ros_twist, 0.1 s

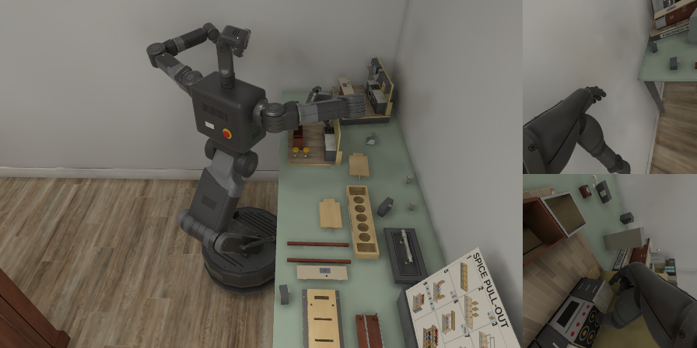R 485 -219 896, 20 -48 -85, 82 56 -12, 40, tips 14 8 124, 15 83 126, 6 44 73, -10 40 62, -21 39 57. L 471 415 1071, 0 0 -100, -99 17 0, 96, tips 15 26 115, 21 -119 116, 4 -120 117, -12 -119 114, -29 -116 93. Base. Camera -1007 -985 2124, 56 46 -69, 61 -79 -3

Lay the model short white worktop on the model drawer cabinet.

right_twist: {linear: {x: 0.005, y: -0.002, z: 0.006}, angular: {x: 0.00, y: 0.00, z: 0.00}}
right_gripper: {position: 0.041}
right_thumb: {thumb_x: 0.000, thumb_y: 0.000, thumb_z: 0.000}
right_index: {index_x: 0.000, index_y: 0.000, index_z: 0.000}
right_middle: {middle_x: 0.000, middle_y: 0.000, middle_z: 0.000}
right_ring: {ring_x: 0.000, ring_y: 0.000, ring_z: 0.013}
right_little: {little_x: 0.001, little_y: 0.004, little_z: 0.012}
left_twist: {linear: {x: 0.000, y: 0.000, z: 0.000}, angular: {x: 0.00, y: 0.00, z: 0.00}}
left_gripper: {position: 0.096}
left_thumb: {thumb_x: 0.000, thumb_y: 0.000, thumb_z: 0.000}
left_index: {index_x: 0.000, index_y: 0.000, index_z: 0.000}
left_middle: {middle_x: 0.000, middle_y: 0.000, middle_z: 0.000}
left_ring: {ring_x: 0.000, ring_y: 0.000, ring_z: 0.000}
left_little: {little_x: 0.000, little_y: 0.000, little_z: 0.000}
cmd_vel: {linear: {x: 0.000, y: 0.000}, angular: {z: 0.00}}
